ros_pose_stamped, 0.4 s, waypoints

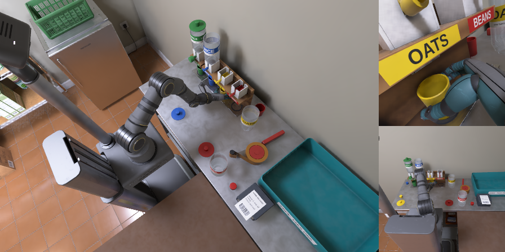R 634 58 47, 82 38 -43, 42 -91 0, 66, tips 13 -1 105, 18 78 105, 3 78 105. Base. Camera 133 -492 1082, 17 42 -89, 81 -58 -12
pose: {position: {x: 0.6342, y: 0.0585, z: 0.0468}, orientation: {x: -0.827, y: -0.180, z: -0.520, w: 0.115}}
gripper: {position: 0.0660}
thumb: {thumb_x: 0.0130, thumb_y: -0.0005, thumb_z: 0.1046}
index: {index_x: 0.0178, index_y: 0.0782, index_z: 0.1053}
middle: {middle_x: 0.0032, middle_y: 0.0780, middle_z: 0.1054}
base: {forward: 0.0000, left: 0.0000, turn_left: 0.000}

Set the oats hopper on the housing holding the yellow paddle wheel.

pose: {position: {x: 0.5921, y: 0.0359, z: 0.0671}, orientation: {x: -0.829, y: -0.172, z: -0.521, w: 0.110}}
gripper: {position: 0.0806}
thumb: {thumb_x: 0.0130, thumb_y: -0.0115, thumb_z: 0.1026}
index: {index_x: 0.0178, index_y: 0.0903, index_z: 0.1033}
middle: {middle_x: 0.0031, middle_y: 0.0907, middle_z: 0.1045}
base: {forward: 0.0001, left: -0.0001, turn_left: 0.000}
